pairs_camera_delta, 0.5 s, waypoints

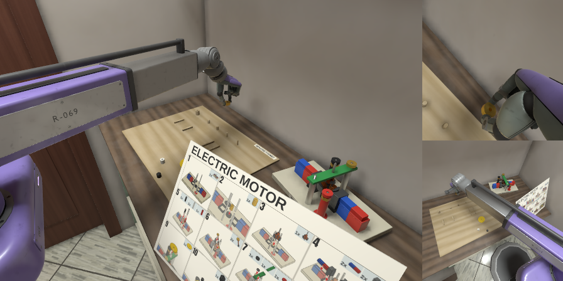R 64 -157 996, 3 82 57, 72 -42 56, 2, tips 15 32 121, 16 66 123, 7 32 71, -8 28 65, -17 31 57. Base. Camera 584, -3 -82 -57

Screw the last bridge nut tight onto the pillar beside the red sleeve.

position x=+60 y=+58 z=-106 rotation rx=-0.5 ry=-1.7 rz=-1.1 grip=-2 thumb thumb_x=+1 thumb_y=+10 thumb_z=-4 index index_x=+1 index_y=-11 index_z=-2 middle middle_x=+0 middle_y=+0 middle_z=+0 ring ring_x=+0 ring_y=+1 ring_z=-2 little little_x=+1 little_y=+0 little_z=+1 | base forward=+0 left=+0 turn_left=+0.0
